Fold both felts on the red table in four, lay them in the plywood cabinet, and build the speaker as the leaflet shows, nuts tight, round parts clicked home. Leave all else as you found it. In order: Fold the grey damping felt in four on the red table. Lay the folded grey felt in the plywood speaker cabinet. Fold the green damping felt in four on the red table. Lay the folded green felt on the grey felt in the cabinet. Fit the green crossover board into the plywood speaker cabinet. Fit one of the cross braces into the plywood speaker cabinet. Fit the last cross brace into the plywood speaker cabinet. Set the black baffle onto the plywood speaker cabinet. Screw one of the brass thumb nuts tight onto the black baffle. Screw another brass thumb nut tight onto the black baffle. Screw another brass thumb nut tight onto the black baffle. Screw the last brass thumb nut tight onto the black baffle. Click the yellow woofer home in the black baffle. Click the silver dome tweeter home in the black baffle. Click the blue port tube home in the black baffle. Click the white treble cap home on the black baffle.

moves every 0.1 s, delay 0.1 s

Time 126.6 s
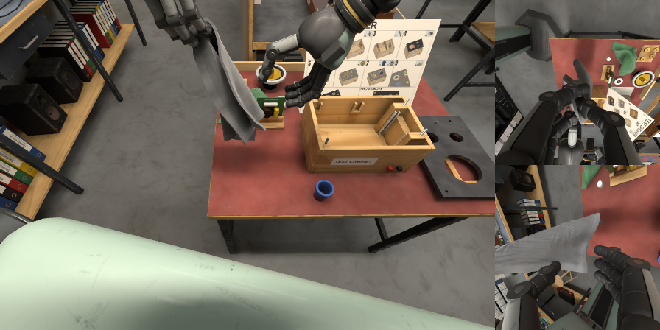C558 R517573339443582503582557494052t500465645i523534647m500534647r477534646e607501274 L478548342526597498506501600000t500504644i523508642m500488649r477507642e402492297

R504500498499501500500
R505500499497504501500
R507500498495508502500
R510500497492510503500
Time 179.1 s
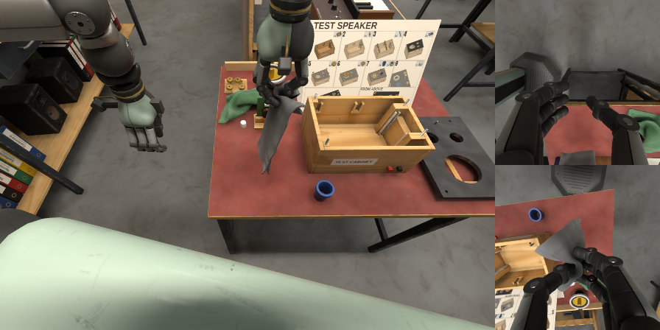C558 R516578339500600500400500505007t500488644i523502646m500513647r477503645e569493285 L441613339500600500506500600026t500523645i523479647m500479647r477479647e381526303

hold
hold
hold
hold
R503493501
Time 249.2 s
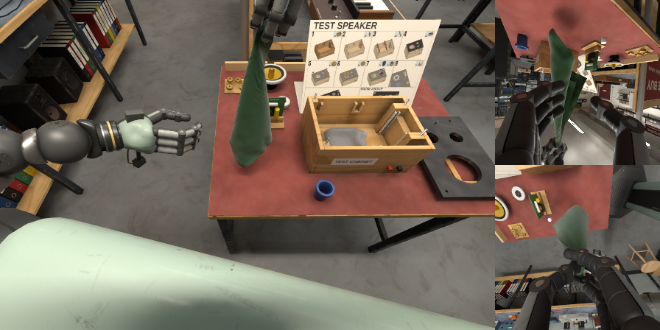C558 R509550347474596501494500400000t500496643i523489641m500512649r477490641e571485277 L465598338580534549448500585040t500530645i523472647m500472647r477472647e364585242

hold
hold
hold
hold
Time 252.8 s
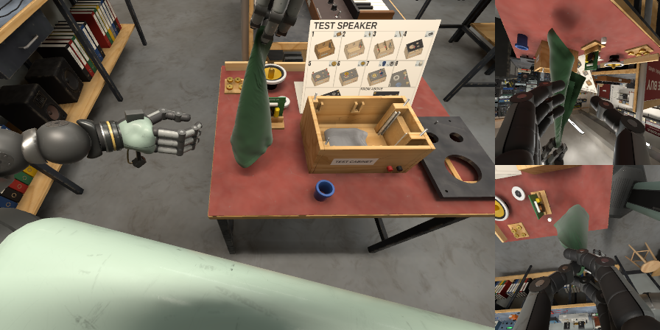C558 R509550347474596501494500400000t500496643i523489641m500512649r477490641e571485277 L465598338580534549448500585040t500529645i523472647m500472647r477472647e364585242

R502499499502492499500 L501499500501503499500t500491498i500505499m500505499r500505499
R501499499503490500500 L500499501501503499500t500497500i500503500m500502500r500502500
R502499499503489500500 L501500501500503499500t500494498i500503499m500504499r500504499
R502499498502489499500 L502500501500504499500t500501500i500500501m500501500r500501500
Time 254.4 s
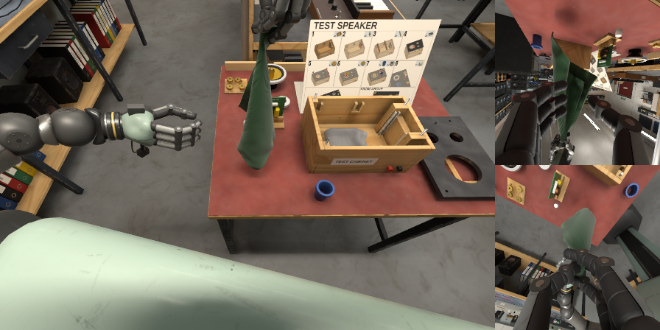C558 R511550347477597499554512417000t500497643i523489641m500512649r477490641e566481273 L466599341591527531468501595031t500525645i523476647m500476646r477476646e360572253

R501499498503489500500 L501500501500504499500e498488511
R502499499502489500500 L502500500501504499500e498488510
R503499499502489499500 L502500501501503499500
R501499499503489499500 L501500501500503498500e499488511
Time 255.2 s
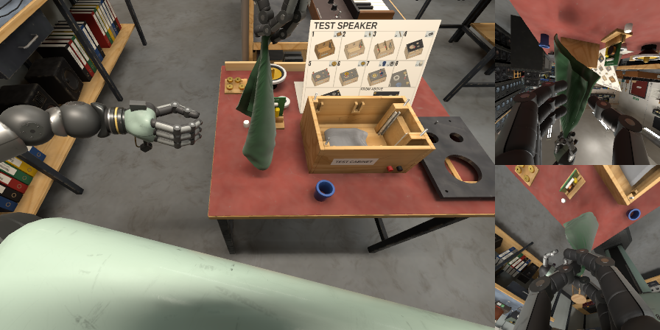C558 R511550347479598499579516440000t500497643i523489641m500512649r477490641e564480271 L467600343595524520479501598031t500525645i523476647m500476646r477476646e359564262

R502499498503489499500 L502500501500504499500
R502499498503489500500 L501500501500503499500
R502499499502489500500 L501500500501503499500
R501499498502489499500 L501500500501504499500e501490513
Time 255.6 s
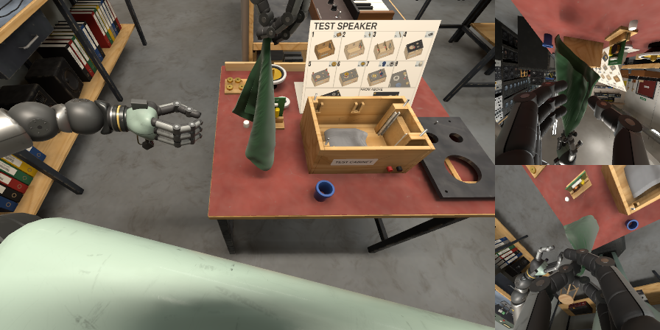C558 R512550347480598500587517454000t500497643i523489641m500512649r477490641e563479269 L467601343596522515485501599031t500525645i523476647m500476646r477476646e359561266

R501499498503489499500 L501500501500504498500
R502500498503489500500 L502500501500504498500
R502500499503489500500 L502499501501504499500
R502499499502490499500 L502500501501504499500
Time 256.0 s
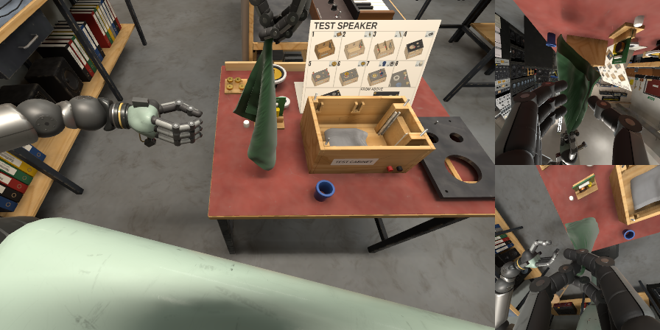C558 R512550347481598500594518470000t500497643i523489641m500512649r477490641e562478268 L468601344598520509491501600031t500525645i523476647m500476646r477476646e360558271

R501498498502490499500 L501500501500503499500
R501499498503489500500 L501500501500503499500
R501499498502491500500 L501499500501503499500
R502499499501494500500 L501499500
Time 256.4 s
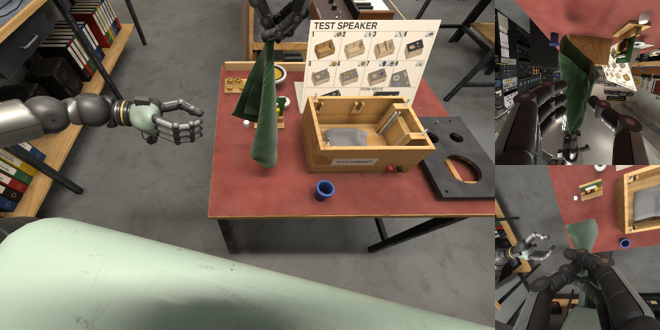C558 R512550347482598501597518486000t500497643i523489641m500512649r477490641e561477267 L468601345598518504496500600031t500525645i523476647m500476646r477476646e361556276

R501499499501497500500 L501499499500501500500
hold
hold
hold
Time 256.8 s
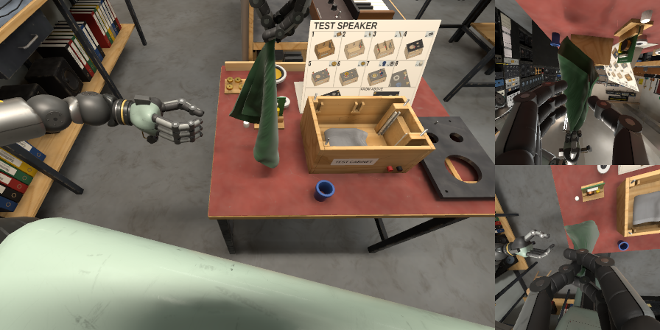C558 R512550347483598501598517490000t500497643i523489641m500512649r477490641e561477267 L468601345598518502498500600031t500525645i523476647m500476646r477476646e362555277

L501499499
hold
hold
hold
hold
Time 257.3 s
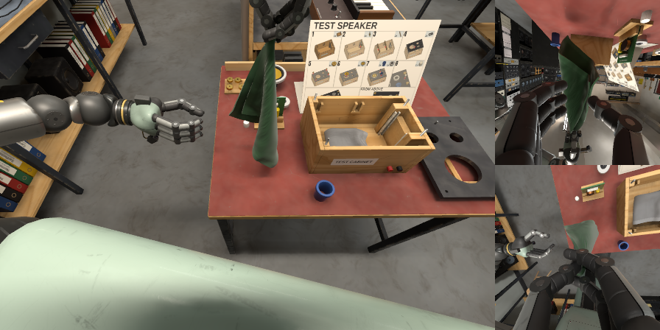C558 R512550347482598501598518490000t500497643i523489641m500512649r477490641e561477267 L468601345598518502497500600031t500525645i523476647m500476646r477476646e362555277

hold
hold
hold
hold
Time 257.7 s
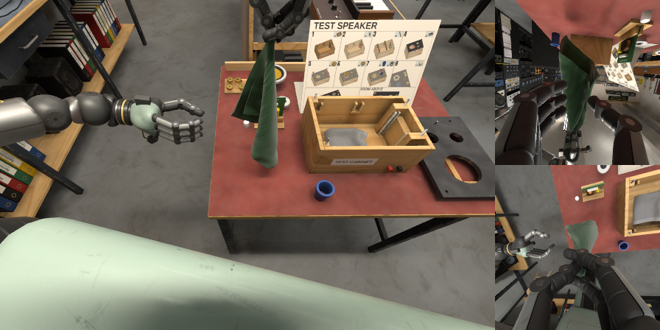C558 R512550347482598501598518490000t500497643i523489641m500512649r477490641e561477267 L468601345598518502497500600031t500525645i523476647m500476646r477476646e362555277

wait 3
L506500499500498500500t500497500i500505499m500503500r500503500
L513501499500496500500t500495500i500506499m500504500r500504500
L520501498500494500500m500504500r500504500
L524501499500492500500t500499500i500500501m500501500r500501500
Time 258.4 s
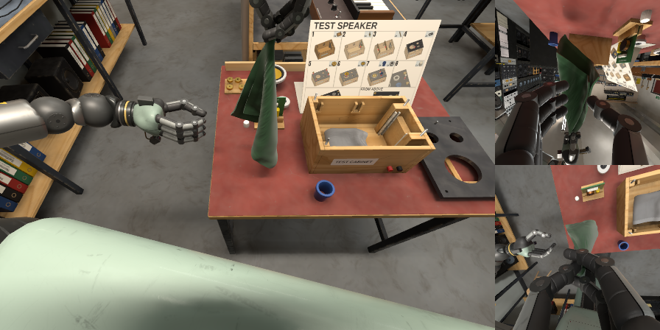C558 R512550347483598501598517490000t500497643i523489641m500512649r477490641e561477267 L471602345598518505495500600027t500523645i523479647m500478646r477478646e362555278

L524501499500490500500t500495499i500503500m500502500r500502500
L522501500500490500500t500499500i500501500m500501500r500501500e504501508
Re498502501 L521502500500491500500t500498499i500502499e504503509
L520501500501491500500t500490497i500506498m500505499r500505499e505503510
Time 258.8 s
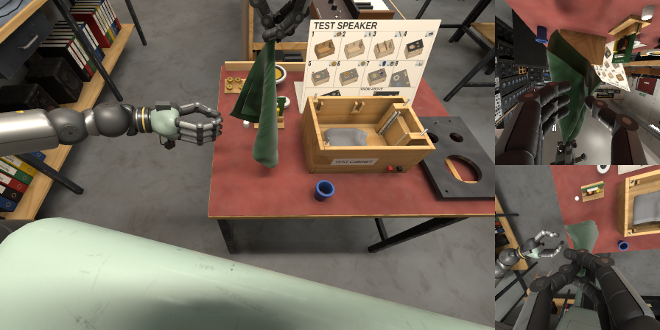C558 R512550347482598501598518490000t500497643i523489641m500512649r477490641e560477267 L481602346597518518481501598021t500520644i523482647m500481646r477481646e363554281

R501499498 L517501500500490500500t500501500i500500501m500499500r500499500e504502509
L515500501500491500500t500495498i500503499m500503499r500503499e504504508
L513500502500493500500t500504502i500498501m500499501r500499501
L510500503500495500500m500500501
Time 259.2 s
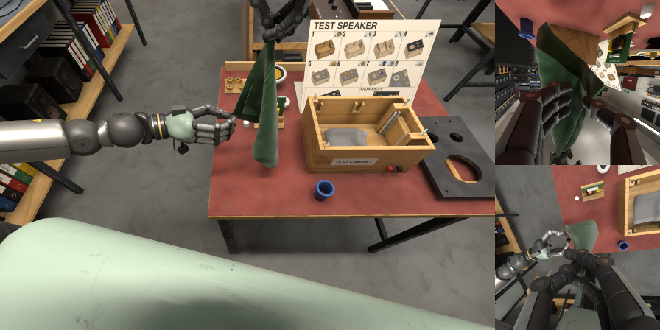C558 R512550347483598501598517490000t500497643i523489641m500512649r477490641e560477267 L488603347593518531468500595016t500516643i523484646m500482646r477482646e365556285

L508499504501497500500
L507499504
L506499505i500499500
L506500506
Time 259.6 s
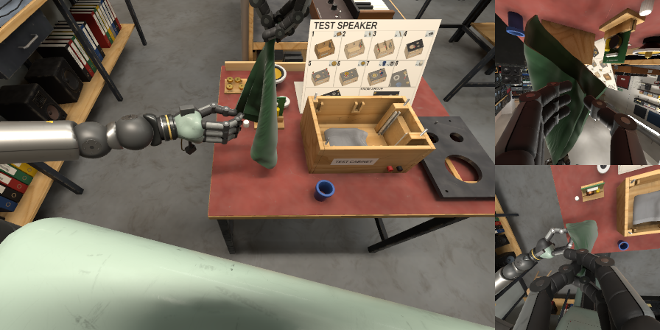C558 R512550347482598501598518490000t500497643i523489641m500512649r477490641e560477267 L492603349592517536463500593019t500519645i523483647m500482647r477482647e367556289

L505500505
L505499504
L505499503
L506500502
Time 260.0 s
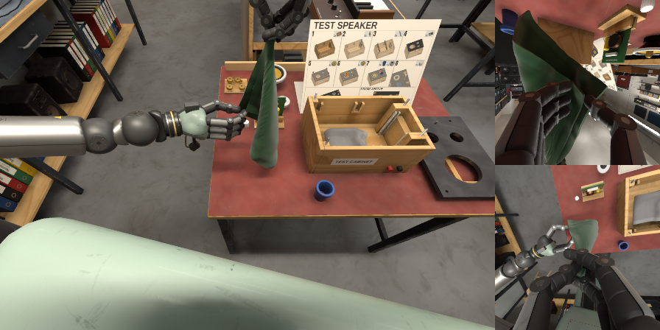C558 R512550347482598501598517490000t500497643i523489641m500512649r477490641e560477267 L494603352592517536464500593019t500519645i523482647m500482647r477482647e369556292

L507500501
L507499500
L507499500
L508499499
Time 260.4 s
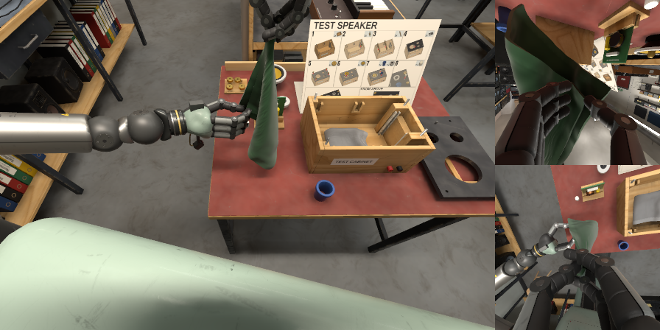C558 R512550347482598501598518490000t500497643i523489641m500512649r477490641e560477267 L496604353592517536464500593019t500519645i523482647m500482647r477482647e370557295

L509499499
L509499499
L508499499
L508499498
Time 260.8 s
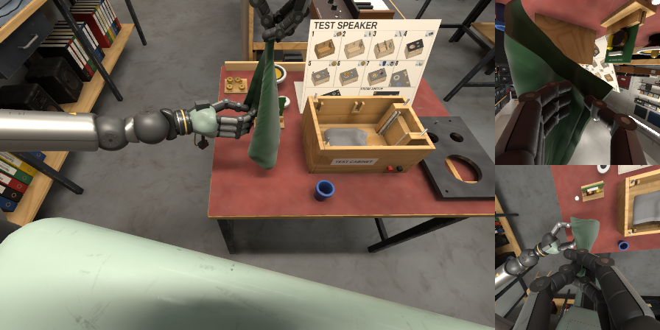C558 R512550347482598501598518490000t500497643i523489641m500512649r477490641e560477267 L500604354592517536463500593019t500519645i523482647m500482647r477482647e372557298

L507500498
L506500499
hold
hold
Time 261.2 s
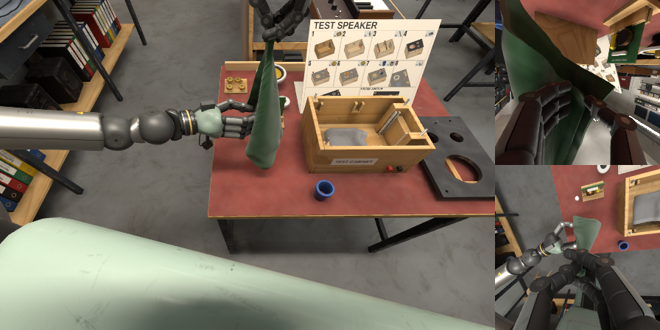C558 R512550347482598501598518490000t500497643i523489641m500512649r477490641e560477267 L503604353592517536464500593019t500519645i523482647m500482647r477482647e374558301

hold
hold
hold
hold
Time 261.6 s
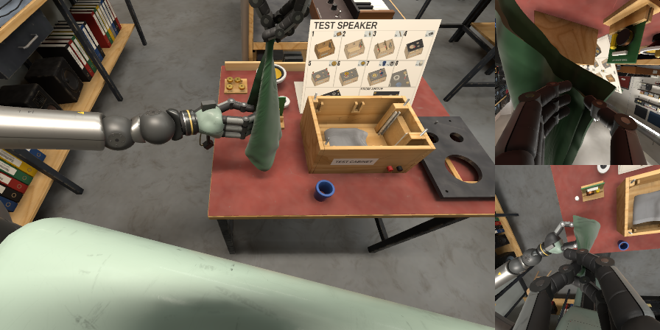C558 R512550347482598501598518490000t500497643i523489641m500512649r477490641e560477267 L503604353592517536463500593019t500519645i523482647m500482647r477482647e374558301

hold
hold
L497499498500502500500t500502500i500499500m500499500r500499500
L492499497500504500500t500504500i500497500m500497500r500497500
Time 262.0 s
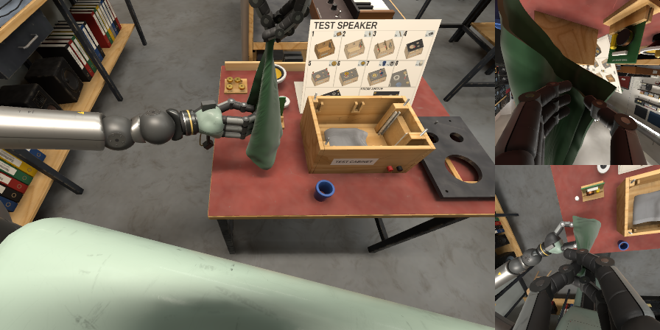C558 R512550347482598501598518490000t500497643i523489641m500512649r477490641e560477267 L503604353592517536463500593019t500519645i523482647m500482647r477482647e374558301

L487499496500505500500i500497500
L484498495500507500500
L482498495500508500500
L482499496500508500500
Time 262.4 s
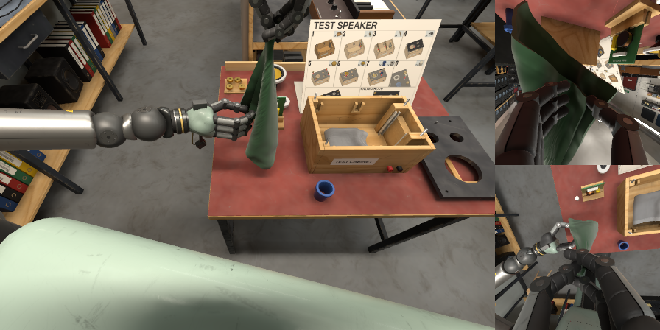C558 R512550347482598501598518490000t500497643i523489641m500512649r477490641e560477267 L497604352594517529471500596025t500523645i523479647m500479647r477479647e371557296

L483499496500507500500
L483499496500508500500
L482498496500508500500
L483498496500508500500
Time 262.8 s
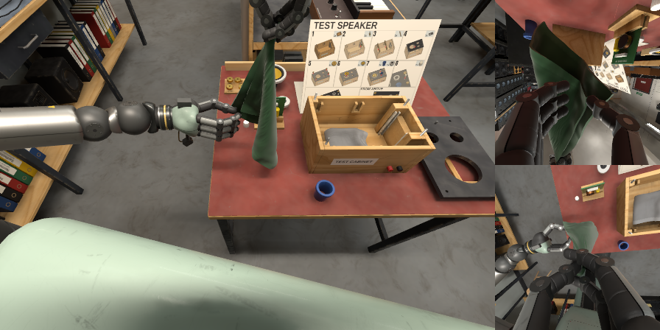C558 R512550347482598501598518490000t500497643i523489641m500512649r477490641e560477267 L489604350597517518482500598026t500523645i523479647m500479647r477479647e368556291

L482499495500508500500
L483499496501507500500
L487499496501506500500
L491499497500504500500
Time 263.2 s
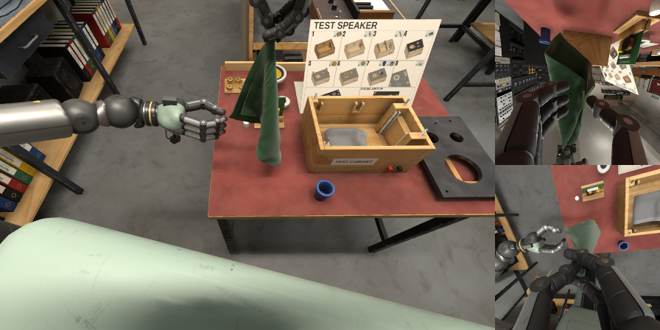C558 R512550347482598501598518490000t500497643i523489641m500512649r477490641e561477267 L481603349598517507493500600026t500523645i523479647m500479647r477479647e366555287

L496499498
L499499499500501500500
hold
hold
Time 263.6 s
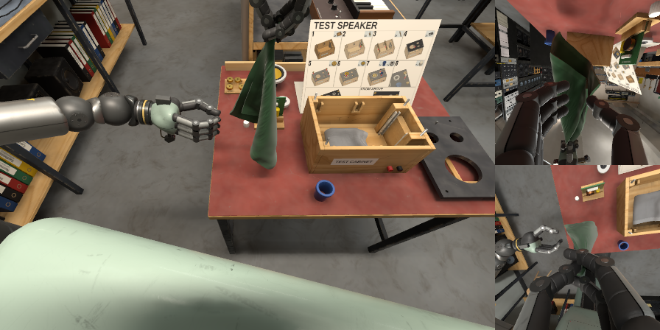C558 R512550347482598501598518490000t500497643i523489641m500512649r477490641e561477267 L478603348599517503497500600026t500523645i523479647m500479647r477479647e366555287

hold
hold
L502499498
hold
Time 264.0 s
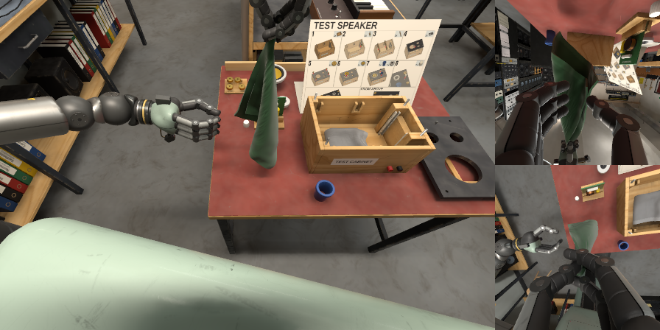C558 R512550347482598501598518490000t500497643i523489641m500512649r477490641e561477267 L478603348599517502498500600026t500523645i523479647m500479647r477479647e366555287

hold
L501499499
hold
hold
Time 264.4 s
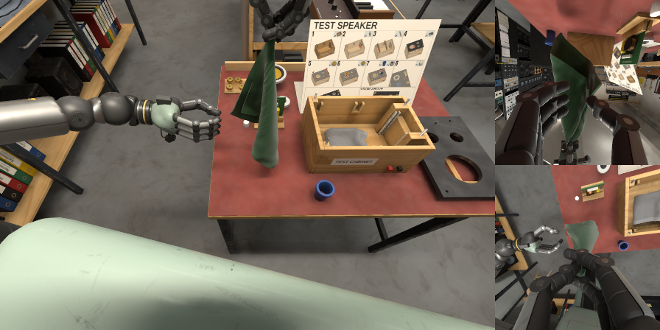C558 R512550347482598501598518490000t500497643i523489641m500512649r477490641e561477267 L479603348599517502498500600026t500523645i523479647m500479647r477479647e366555287

Ri500505500r500505500
hold
Ri500505500r500505500
Ri500506501r500507501
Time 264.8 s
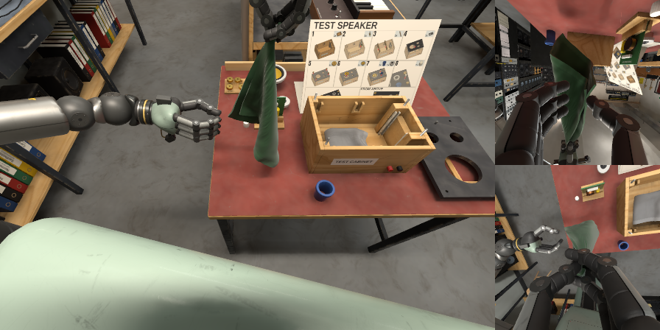C558 R512550347482598501598518490000t500497643i523492641m500512649r477493641e561477267 L479603348599517502498500600026t500523645i523479647m500479647r477479647e366555287

Ri500507502r500507502
Ri500508502r500508502
Ri500508502r500509503
Ri500508502r500509502
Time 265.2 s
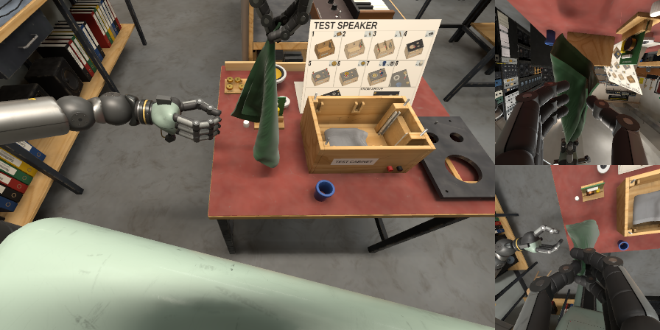C558 R512550347482598501598518490000t500497643i523500643m500512649r477501643e561477267 L479603348599517502498500600026t500523645i523479647m500479647r477479647e366555287

Ri500509502r500509502
Ri500509502r500509502
Ri500509502r500509502
Ri500508501
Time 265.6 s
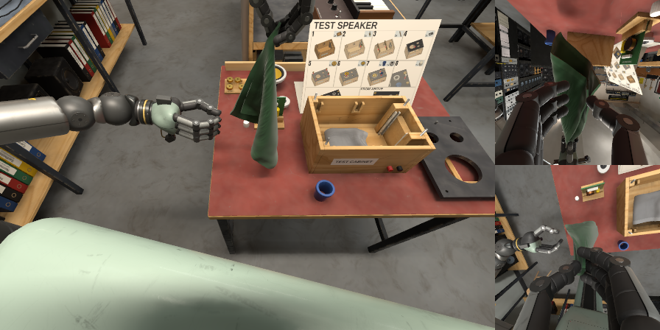C558 R512550347482598501598518490000t500497643i523510645m500512649r477511645e561477267 L479603348599517502498500600026t500523645i523479647m500479647r477479647e366555287

hold
hold
hold
hold
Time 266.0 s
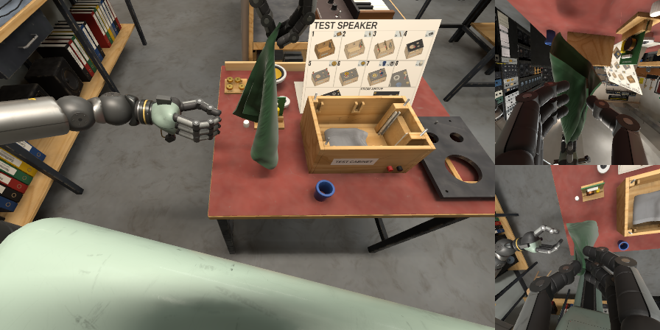C558 R512550347482598501598518490000t500497643i523517646m500512649r477517646e561477267 L479603348599517502498500600026t500523645i523479647m500479647r477479647e366555287

hold
hold
hold
hold
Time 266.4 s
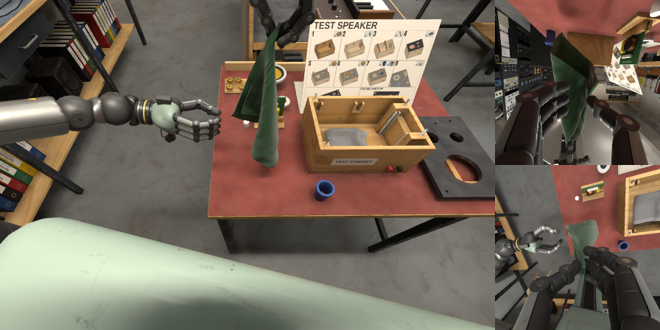C558 R512550347482598501598518490000t500497643i523518646m500512649r477517646e561477267 L479603348599517502498500600026t500523645i523479647m500479647r477479647e366555287

hold
hold
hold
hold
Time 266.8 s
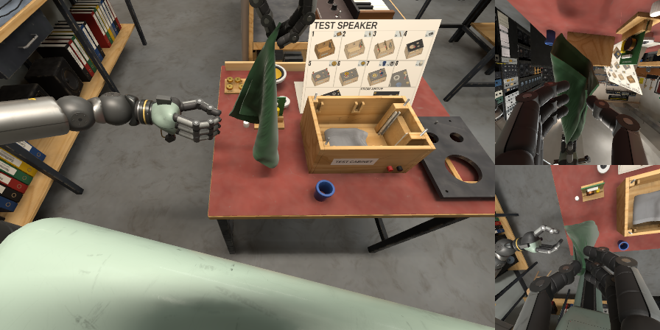C558 R512550347482598501598518490000t500497643i523518646m500512649r477517646e561477267 L479603348599517502498500600026t500523645i523479647m500479647r477479647e366555287

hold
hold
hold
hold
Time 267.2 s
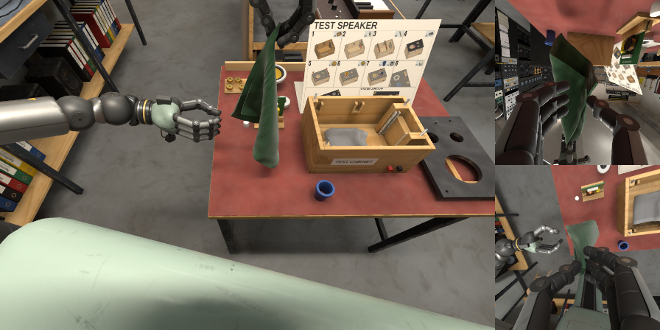C558 R512550347482598501598518490000t500497643i523518646m500512649r477517646e561477267 L479603348599517502498500600026t500523645i523479647m500479647r477479647e366555287

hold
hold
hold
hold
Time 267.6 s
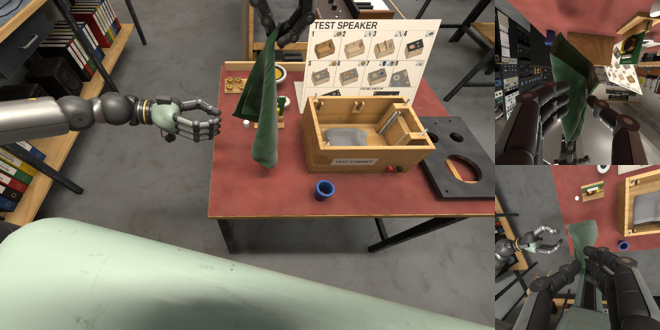C558 R512550347482598501598518490000t500497643i523518646m500512649r477517646e561477267 L479603348599517502498500600026t500523645i523479647m500479647r477479647e366555287

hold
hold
L501501503500501499500t500498500i500502500m500502500r500502500
L502504508500501498500t500497499m500502499r500502499
L504508514500502497500t500491498i500505499m500505499r500505499
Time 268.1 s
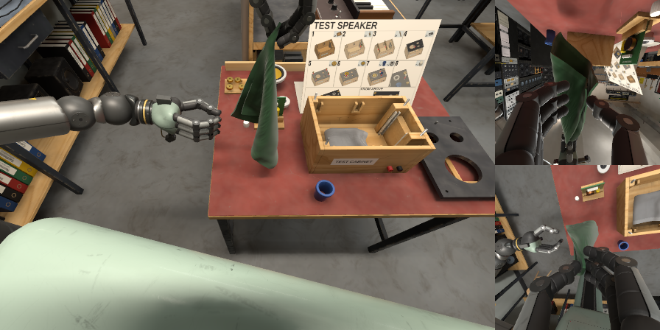C558 R512550347482598501598518490000t500497643i523518646m500512649r477517646e561477267 L479604349599516502498500600026t500523645i523479647m500479647r477479647e366555288

L506509517500503496500t500499500i500501500m500501500r500501500
L507508516500503495500e516506526
L507508513500503495500e517508524
L507506510500503495500i500499500m500499500e515510520
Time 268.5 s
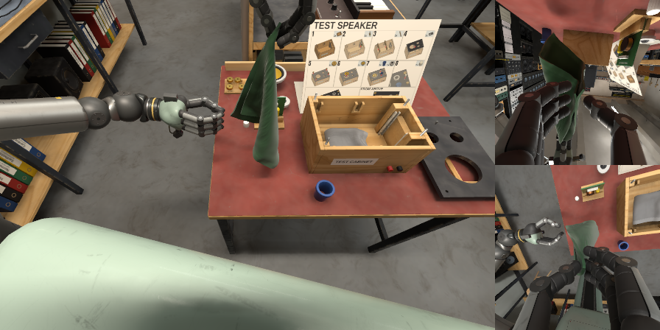C558 R512550347483598501598517490000t500497643i523518646m500512649r477517646e560477266 L481607356599511498502501600019t500519644i523482647m500482646r477482646e372557297

L507503506500502495500e513511515
L507502502500501496500
L508500500
L508499499501500500500
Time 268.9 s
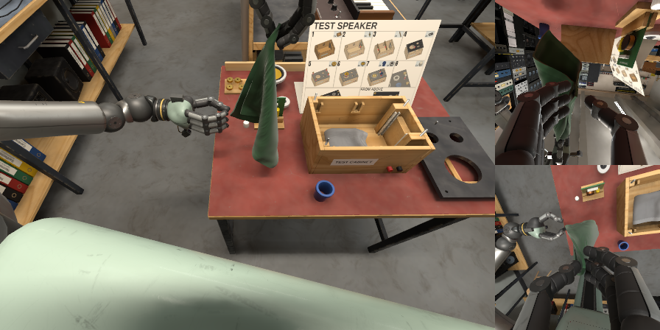C558 R512550347482598501598518490000t500497643i523518646m500512649r477517646e561477266 L483610359600504494506501600022t500520645i523481647m500481646r477481647e377561304

L509499498
L510500498
L511499499500500500500
L512499499
